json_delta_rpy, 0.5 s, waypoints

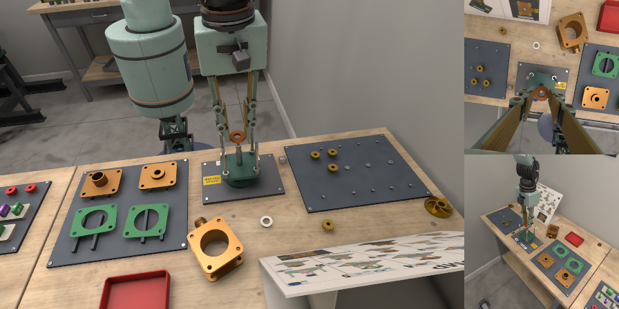R 276 -620 176, 1 1 -100, -100 0 -1, 36. Camera 234 -1087 563, 4 70 -71, 99 -12 -7

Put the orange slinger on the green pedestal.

{"arm": {"position": {"x": 1.3, "y": 0.5, "z": -38.3}, "rotation": {"roll": -0.3, "pitch": 0.2, "yaw": -0.1}, "grip": 0.15}}
